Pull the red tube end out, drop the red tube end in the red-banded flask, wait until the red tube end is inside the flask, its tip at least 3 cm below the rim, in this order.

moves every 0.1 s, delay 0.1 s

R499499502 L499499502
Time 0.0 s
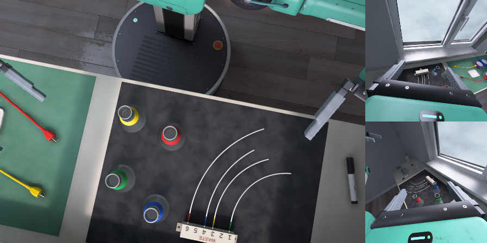C582 R428657269572540444436509424110e344711329 L555629254450547427417498556110e631678323

L495508500501499499500
L489521497503498498500
L482534493505497498500
L477544491506496497500
L475549490506496497500
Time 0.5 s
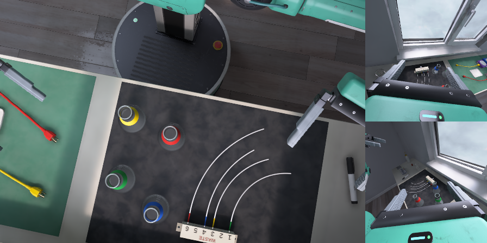C582 R427657269572540444436509424110e344711329 L548643251454553428415497552110e631680322

L475549490506496497500
L476550490507496497500
L476550490507495496460
L476549490507495496460
L475550491507496497460
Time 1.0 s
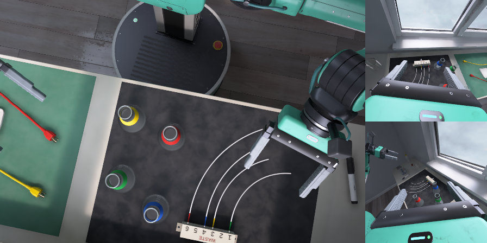C582 R428657269572540444436509424110e344711329 L536669244464564432411497545078e630674321

L476550491506496497460e491463493
L476549490506496497460e485456487
L476548490507496497475e479451481
L477548490507496497500e472452475
L478546491506496497500e469458471
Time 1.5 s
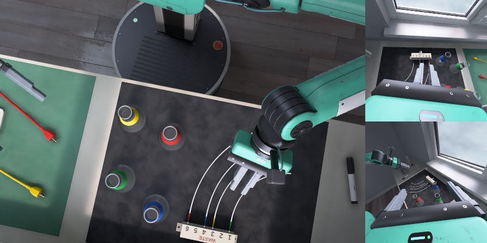C582 R427657269572540444436509424110e344711329 L524696238473574438407497537014e622652314

L478545491506496497500e465465465
L479545491506496497500e462473461
L479545491506496497500e460481459
L479546492506496497500
L480546492506496497500
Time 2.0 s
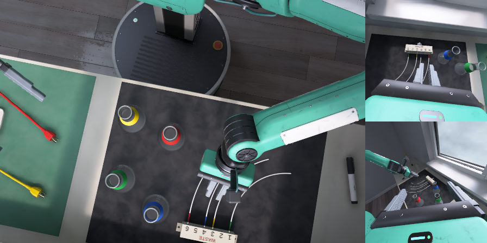C582 R427657269572540444436509424110e344711329 L513721233481582446405498530014e602639295

L481545492505496497500
L483544493505496498500
L486535495504497498500
L491524497503498499500
L495513499502499499500
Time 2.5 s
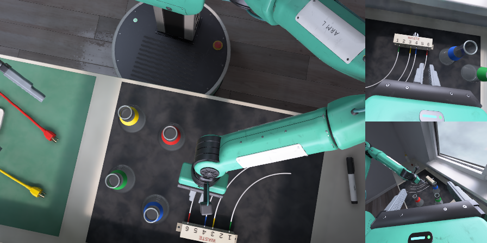C582 R427657269572540444436509424110e343711329 L505741229488587452403500524014e585641279

L498505501
L499501501
hold
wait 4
L501498502
hold
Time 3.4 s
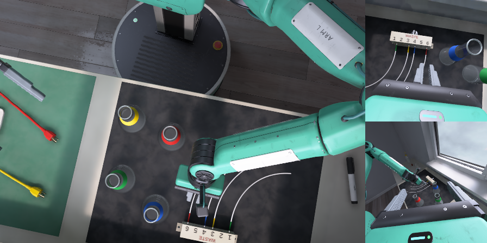C582 R427657269572540444436509424110e343711329 L504743229489587453403500524014e584642277

hold
L500501500
L499508495500499500500
L497516489500498500500
L497524483500497500500
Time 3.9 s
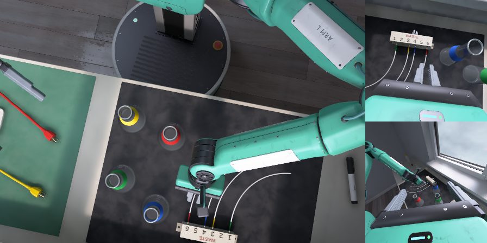C582 R427657269572540444436509424110e343711329 L504745227489588453403500523014e582644275

L497529480500497500500
L497530481
L497526484499499500500
L498521488
L498516492
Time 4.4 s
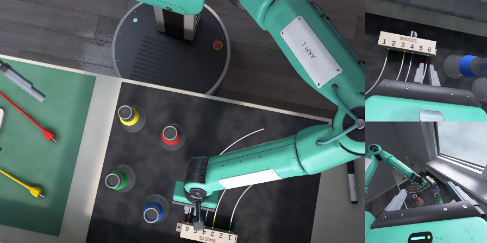C582 R427657269572540444436509424110e343711329 L502759218491588452402500519014e575653268

L499512495
L499508496
L500504498
L500501499
hold
